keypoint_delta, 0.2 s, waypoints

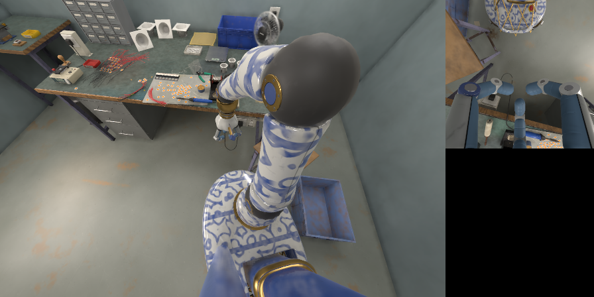R 15 573 389, 0 100 0, -96 0 28, 23, tips 0 -20 132, 17 10 132, -17 10 132. Base. Camera 1481, 0 87 49, 100 0 0

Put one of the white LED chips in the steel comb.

R500500500504500499495500502t500500501i500501500m500501500 B535532483
